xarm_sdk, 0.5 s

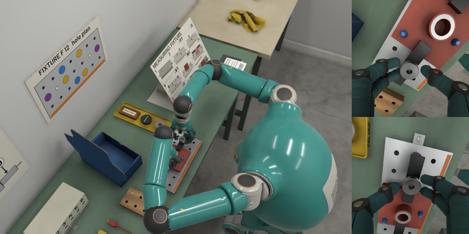R 424 46 82, 0 0 -100, -97 -26 0, 32, tips 0 -25 145, 12 24 146, -12 24 147. L 423 203 80, 0 0 -100, -85 -53 0, 33, tips 0 25 145, 12 -24 147, -12 -24 147. Base. Camera 81 766 1272, 28 -54 -79, -89 -45 -1
right.set_servo_cartesian([424.0, 45.8, 81.7, -179.9, 0.0, -74.8])
right.set_gripper_position(217)
right.move_thumb(0.0, -25.3, 145.4)
right.move_index(11.5, 24.0, 146.3)
right.move_middle(-11.5, 24.0, 146.5)
left.set_servo_cartesian([422.7, 202.9, 79.6, -179.9, 0.1, -57.9])
left.set_gripper_position(220)
left.move_thumb(0.0, 25.5, 145.2)
left.move_index(11.5, -24.2, 146.9)
left.move_middle(-11.5, -24.3, 146.9)
base.move(0.0, 0.0, 0.0)

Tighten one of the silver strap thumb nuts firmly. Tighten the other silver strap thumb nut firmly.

right.set_servo_cartesian([422.8, 47.6, 81.8, -180.1, 0.0, -13.8])
right.set_gripper_position(218)
right.move_thumb(0.0, -25.4, 145.4)
right.move_index(11.5, 24.1, 146.2)
right.move_middle(-11.5, 24.1, 146.4)
left.set_servo_cartesian([423.6, 202.4, 79.7, -179.9, -0.1, 3.1])
left.set_gripper_position(219)
left.move_thumb(0.0, 25.0, 145.1)
left.move_index(11.5, -24.3, 146.8)
left.move_middle(-11.5, -24.4, 146.8)
base.move(0.0, -0.1, 0.0)
